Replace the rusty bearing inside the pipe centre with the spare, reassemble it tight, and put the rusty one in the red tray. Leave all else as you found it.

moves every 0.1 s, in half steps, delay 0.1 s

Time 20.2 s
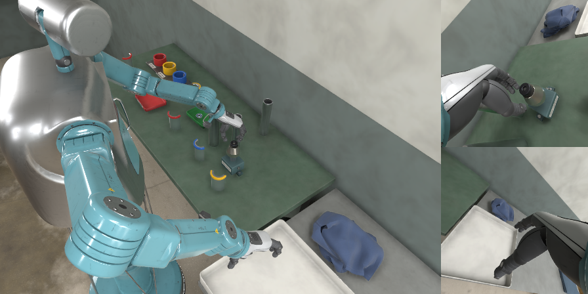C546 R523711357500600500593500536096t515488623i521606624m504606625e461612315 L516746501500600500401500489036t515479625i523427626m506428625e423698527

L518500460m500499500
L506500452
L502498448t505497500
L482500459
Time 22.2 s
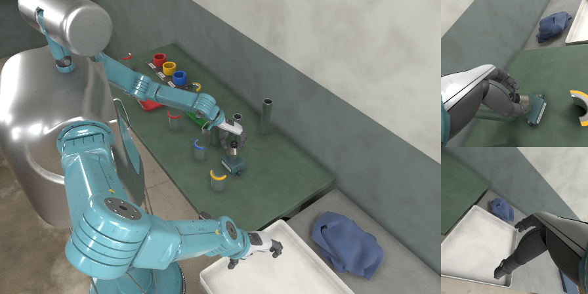C546 R523711356500600500593500535096t515488623i521606624m504606625e461612315 L514746491501600500401501490039t516479624i524427625m507423627e425700522

Lm499506498
Li500502500m500505498
Li500503500m500505498
L495502507m500506498
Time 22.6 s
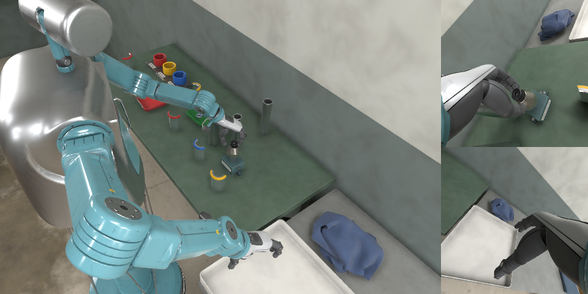C546 R524712356500600500593500536096t515488623i521606624m504606625e461612315 L514746495501600500401501489040t515479624i524425626m506424626e424700524

L494502527i499504499
L493504544m500506498
L515504535i499506499m500502500
L541502509i499506499m500498501
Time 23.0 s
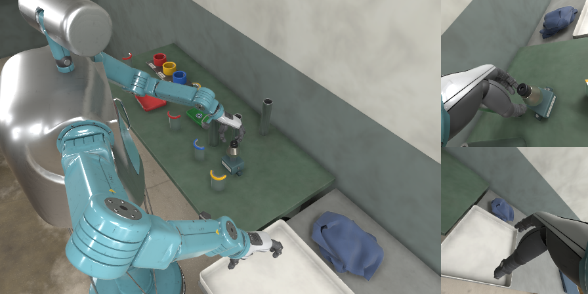C546 R524711356500600500593500536096t515488623i521606624m504606625e461612315 L514746500500600500401500489036t515480624i524426625m506430624e422699527

L538498480i500501500
L517500458i500498500
L506498452m500499501e517502480
L503498449t504497500
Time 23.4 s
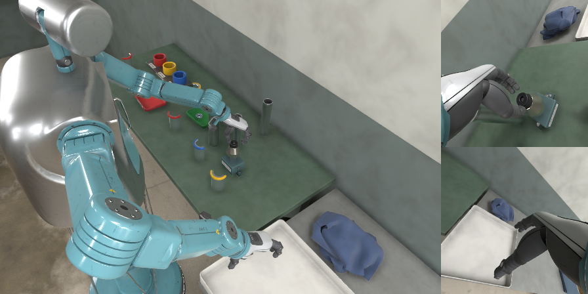C546 R524711357500600500593500536096t515488623i521606624m504606625e461612315 L519746496500600500401500489040t511483624i523428625m506428625e428698523

L484498461t505494500
L460500479i500500501
L464500516t500499500
L482500546
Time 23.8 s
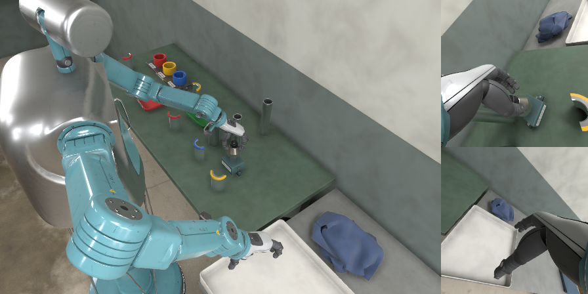C546 R524711356500600500593500536096t515488623i521606624m504606625e461612315 L514746490501600500401501490037t516478624i523427626m507425626e425700522

L492502560
L495504558m499506498
L516502539
L541500509i500505499
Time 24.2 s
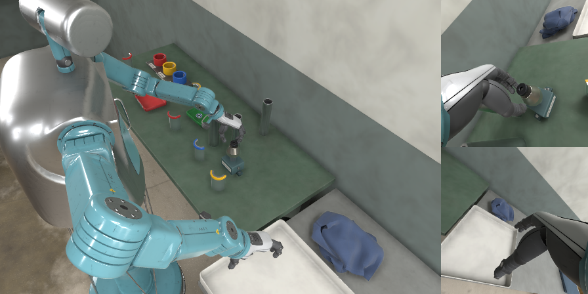C546 R523711357500600500593500536096t515488623i521606624m504606625e461612315 L515746501500600500401500489037t515479624i524426626m506428625e423698527

L537498478i500501499m500499500
L518500460
L506500452i500499500
L502498448t504497500
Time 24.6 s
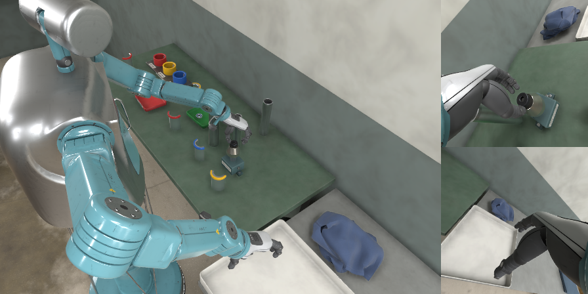C546 R523711357500600500593500536096t515488623i521606624m504606625e461612315 L519746495500600500401500489042t511484624i524428625m506427625e429698522

L482500459t505494500
L461502481e474510513
L464500516t500499500
L482500546
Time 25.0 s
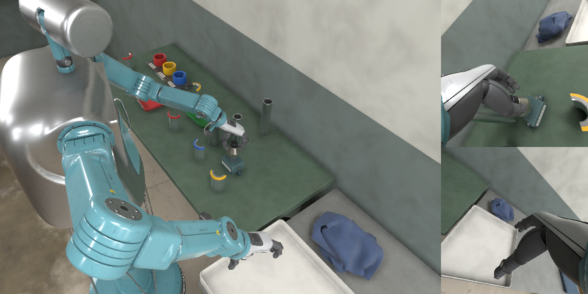C546 R524712356500600500593500536096t515488623i521606624m504606625e461612315 L515746489500600500401500489037t516479624i524427625m506427625e427700521

L492502560m500503500
L495502558m499507499
L518502538i499504500
L541500509i499505500m500501500
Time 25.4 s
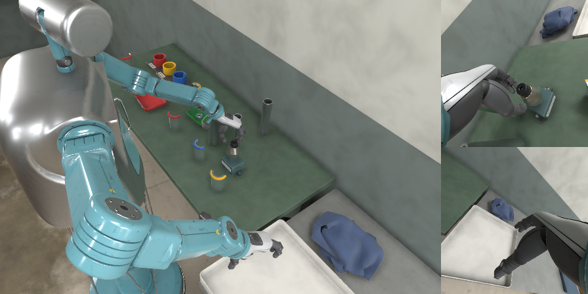C546 R523711357500600500593500536096t515488623i521606624m504606625e461612315 L515746501500600500401500489037t515479624i524426625m506428625e423698527

L537498478i500501500m500499500
L518500460
L506500452
L502498448
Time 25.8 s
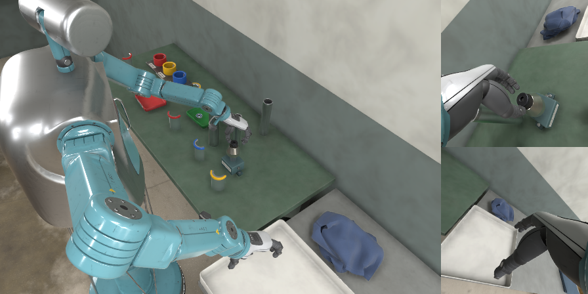C546 R524711357500600500593500536096t515488623i521606624m504606625e461612315 L520746496500600500401500489041t511484624i524427625m506427625e428697523

L482500459t505494500
L461502481t503495500
L464500516t501499500
L482500546
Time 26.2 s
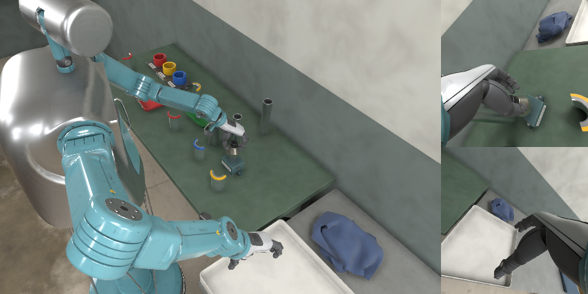C546 R524712356500600500593500536096t515488623i521606624m504606625e461612315 L515746489500600500401500489036t516478625i524427625m506427625e426700521

L492502560t499501500
L495502558m500506499
L515502538
L541500509i499505499m500501500
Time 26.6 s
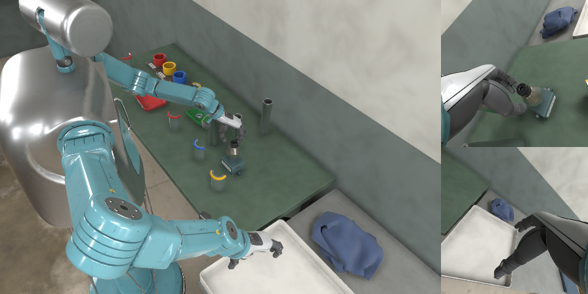C546 R524711356500600500593500536096t515488623i521606624m504606625e461612315 L514746501500600500401500489038t515479624i524425626m506427625e422699527

L537498478i500501500e538488480
L518500460
L507500454
L502498448t504497500
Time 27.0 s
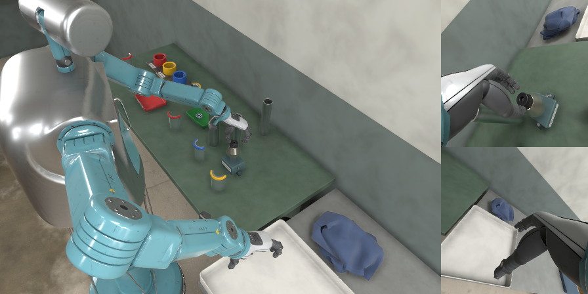C546 R523711357500600500593500536096t515488623i521606624m504606625e461612315 L520746494500600500401500489042t513485625i524427625m506428625e429697522

L482500462t504493500
L460502482t501496500
L464502516t500499500
L485500540
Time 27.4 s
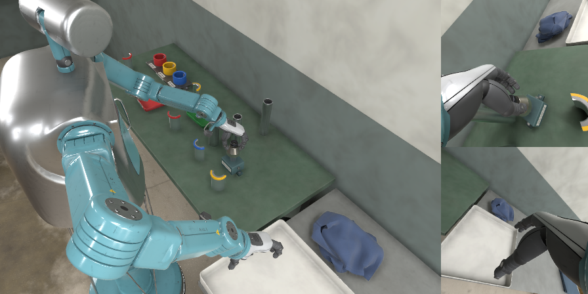C546 R524712356500600500593500536096t515488623i521606624m504606625e461612315 L515746489500600500401500489036t516478625i524427626m506427625e427699521

L506500537
L517502517
L514500504m500503499
Lm500501500
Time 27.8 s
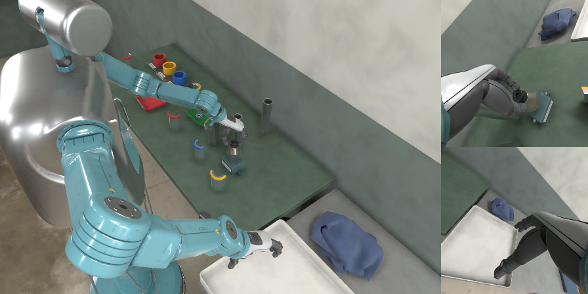C546 R524711357500600500593500536096t515488623i521606624m504606625e461612315 L516746495500600500401500489037t516479625i524427626m506427625e425699524

Lm500499500
Lm500499500
hold
L490500498
L480500502
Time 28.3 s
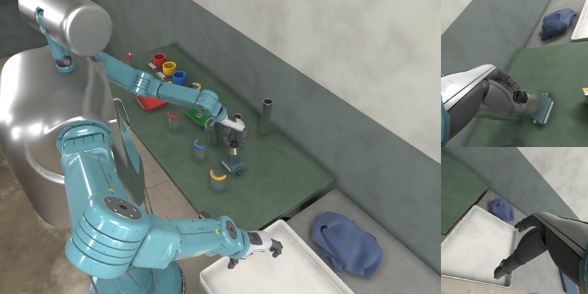C546 R523711356500600500593500536096t515488623i521606624m504606625e461612315 L516746495500600500401500489037t516479625i524427626m506427625e426698524

L480500523
L490500543
L517502534
L541500507i499504499
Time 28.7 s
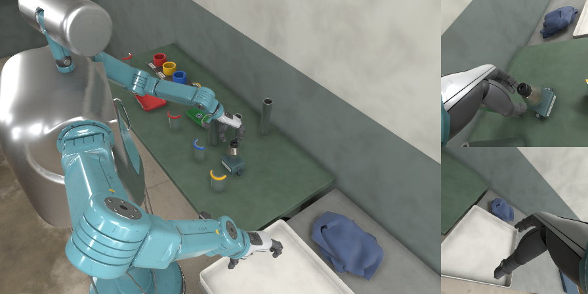C546 R523711357500600500593500536096t515488623i521606624m504606625e461612315 L515746501500600500401500489037t516479625i524426626m506427625e423698527

L537498478
L518500460i499500500
L506500452i500499500
L503500449
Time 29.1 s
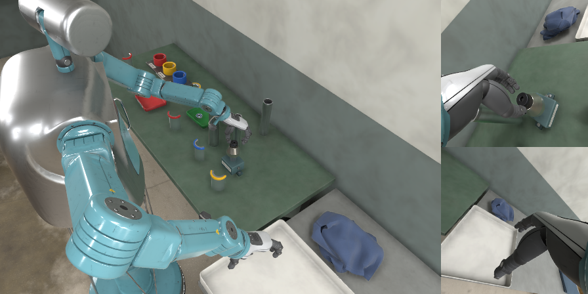C546 R523711357500600500593500536096t515488623i521606624m504606625e461612315 L519746494500600500401500489042t513484625i523427625m506427625e429698522

L482500462t503494499e495508494
L460502482t501497499
L464500516t500499500
L485500540t499501500
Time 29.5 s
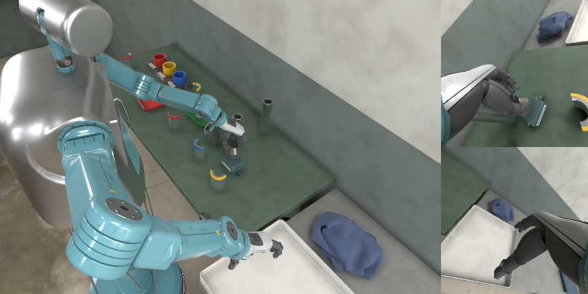C546 R524712356500600500593500536096t515488623i521606624m504606625e461612315 L515746489500600500401500489036t516478624i524427625m506427625e427699521

L508500536
L519502515m500506499
L514500504
Lm500501500
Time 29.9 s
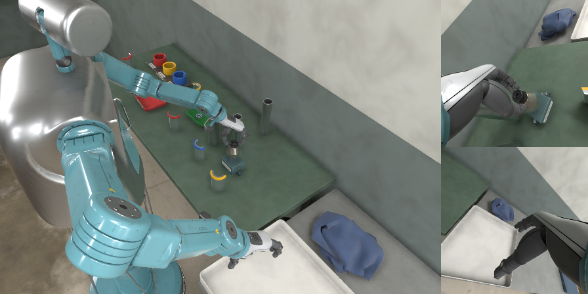C546 R524711356500600500593500536096t515488623i521606624m504606625e461612315 L516746495500600500401500489037t515479624i524427625m506427625e426698524

hold
Lm500499500
Lt500498500i500502500m500503500
L501502499t500496500i500504500m500505500
Lt500496500
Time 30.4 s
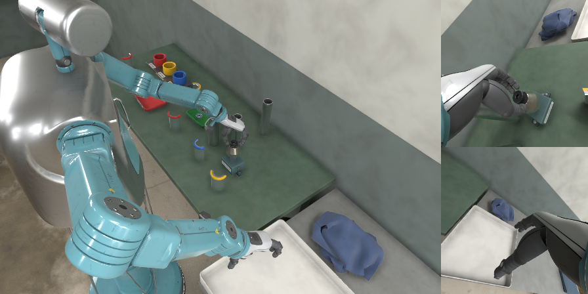C546 R523711357500600500593500536096t515488623i521606624m504606625e461612315 L517746495500600500401500489037t515479624i524427625m506428625e426698524

L500502500t500496500i500504500m500505500
Lt500496500i500504500m500505500
Lt500496500i500504500m500505500
Lt500501500i500504500m500499500
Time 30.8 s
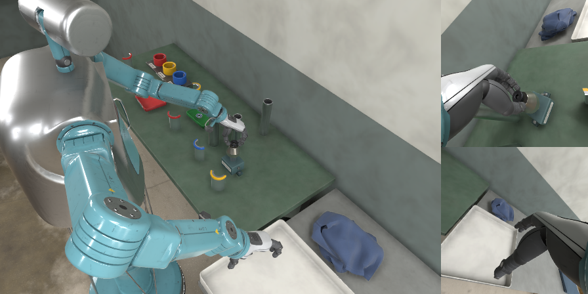C546 R523711356500600500593500536096t515488623i521606624m504606625e461612315 L517746495500600500401500489027t515475624i524432625m506434625e426698524

Li500504500m500499500
Lt500497499i500499500m500502499
Lt500492498i499502499m500505498
L500500500500498500500t501491498m500506498
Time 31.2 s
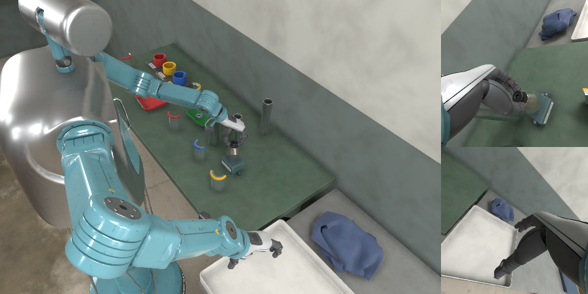C546 R524711356500600500593500536096t515488623i521606624m504606625e461612315 L517746495500600500401500489026t515475624i524434625m506434625e426698524

L500500500500480500500t501491499i499504499
L500498500500466500500
L500490500500470500500t500491498i500504499
L500484500500482500500
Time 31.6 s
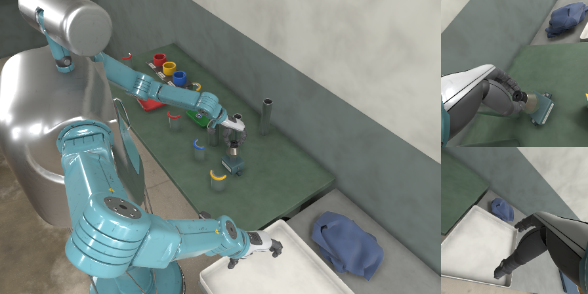C546 R523711357500600500593500536096t515488623i521606624m504606625e461612315 L517746495500600500403500476024t515473624i523434625m507435625e426700521

L500480500
L499476501
L480470502
L457470503500498500500
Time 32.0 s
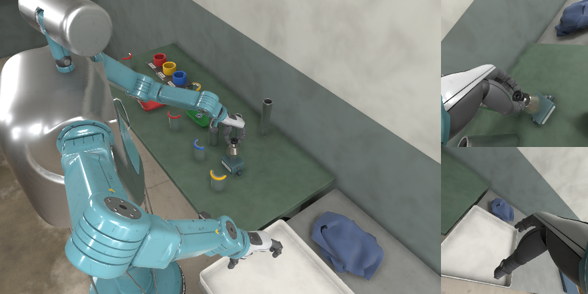C546 R523711357500600500593500536096t515488623i521606624m504606625e461612315 L516742495500600500405500469023t515473624i524435625m507435625e427700520

L432474507500496500500
L414480512500496500500t500490498i499504499m499506498e440508540
L407488522501496501500t501489498i499505499e431506546
L405498529500496503500t501488497i499506499m500507498e424504544
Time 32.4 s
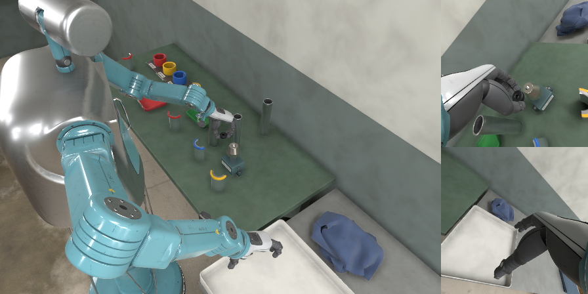C546 R523711356500600500593500536096t515488623i521606624m504606625e461612315 L503736497501600500406501467023t515473624i524435625m506435625e418701526

L406508536500494503500m500507498e417498545
L411516542
L418528549500496500500
L423538552500496500500t500492498i499504499m500505498
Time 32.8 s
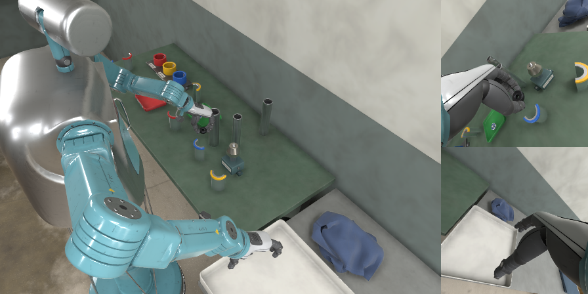C546 R523711356500600500593500536096t515488623i521606624m504606625e461612315 L484737504500600500407500463023t515473624i524435625m506435625e400701536

L433550554500494500500
L443560553
L455572548500496503500
L464582540500494503500
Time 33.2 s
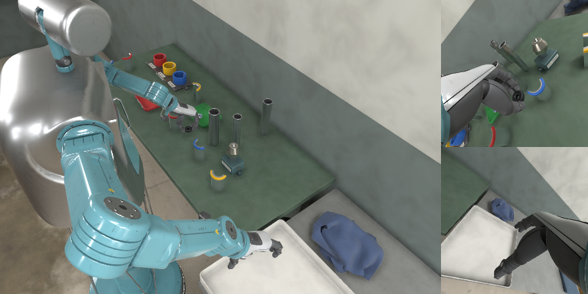C546 R523711356500600500593500536096t515488623i521606624m504606625e461612315 L468749517500600500408500460023t515473624i523435625m506436625e380695543

L474588531500494500500
L483588520e488514484
L491576511500496500500t501489498m500506498e500518482
L496560504t501488497i500505498
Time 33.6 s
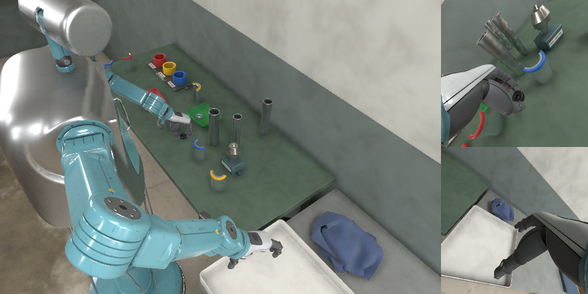C546 R523711356500600500593500536096t515488623i521606624m504606625e461612315 L463766522500600500410500457023t515473624i523435625m506436625e376697541

L499542501t501487497m500507498
L500528500
L500524500t500491498i499503499m500505498
L500524500
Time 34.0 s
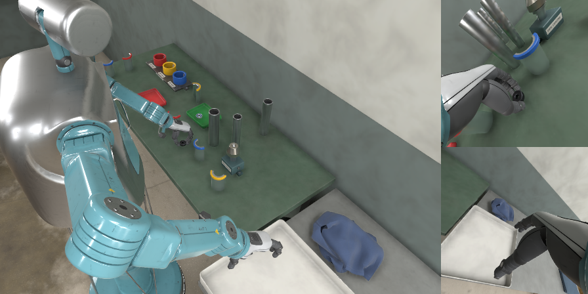C546 R523711356500600500593500536096t515488623i521606624m504606625e461612315 L462776523500600500410500456023t515473624i524435625m507436626e377700538

L500518500
L501510499
hold
Lt501489497i499504499m499506498
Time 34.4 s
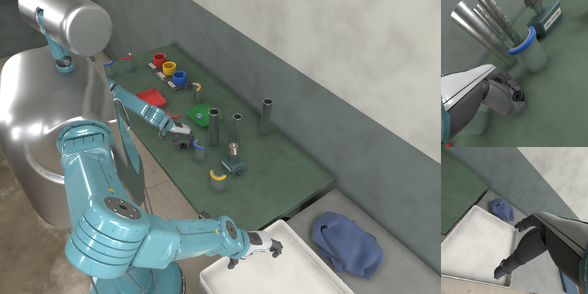C546 R523711356500600500593500536096t515488623i521606624m504606625e461612315 L462779523500600500410500456023t515473624i524435625m507436625e377701536

Lt502488497i499505499
L499506501t502487497m499507498
hold
L499508501
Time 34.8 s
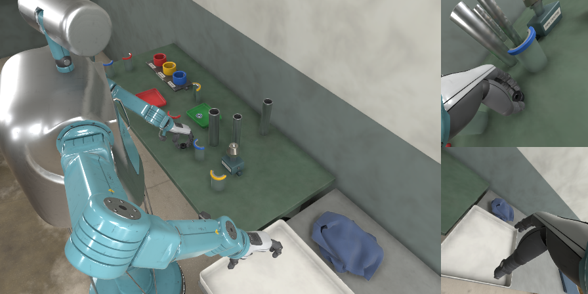C546 R523711356500600500593500536096t515488623i521606624m504606625e461612315 L463779523500600500410500456023t514473624i523435625m506436625e378701536

L499510501
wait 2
L499510501501496499500t501493499i500502500m500503499
Lt500499500i500500501m500501500
L499508501t500501500i500499500m500499500
L499504501500502500500t500502500i500498500m500498500
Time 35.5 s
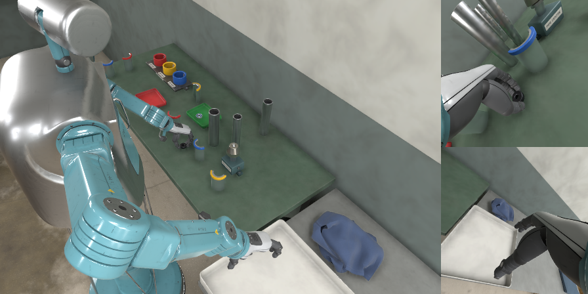C546 R523711356500600500593500536096t515488623i521606624m504606625e461612315 L463779523500600500411500455024t514474624i524435625m506435625e377702536

L497488500t500502500i500497500m500498500
L497466500t500503500i500497500m500497500
L501434499t501508500i500491500m500490500
L506414492t501513500i500486500m500485500e501472531
